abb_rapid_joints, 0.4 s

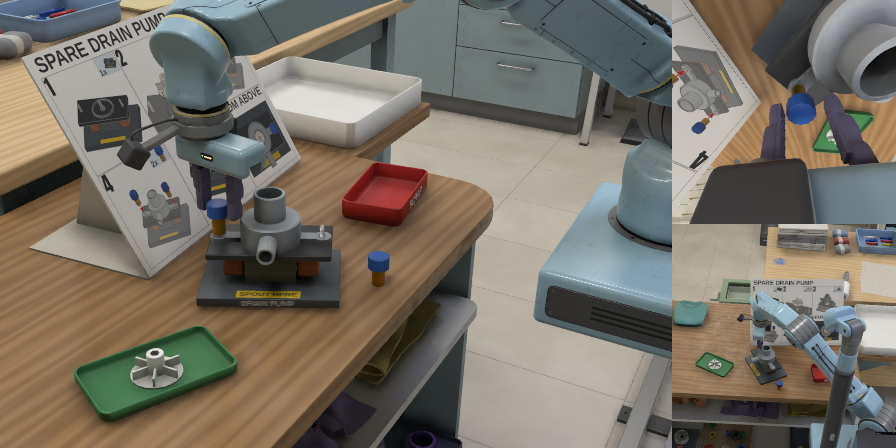R joints -58 53 -32 68 4 78 100, 532 428 108, 1 -1 -100, -99 10 -1, 37. Torso joints 506. Camera -48 1151 547, 43 -78 -46, -87 -49 1
MoveAbsJ [-58.1,52.5,-31.9,68.3,4.2,78.1,100.0], vmax, fine, tool0;
g_MoveTo 37.0;
Set_torso [506.3];

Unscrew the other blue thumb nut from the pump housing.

MoveAbsJ [-61.8,53.1,-38.9,70.8,9.5,78.6,121.6], vmax, fine, tool0;
g_MoveTo 0.0;
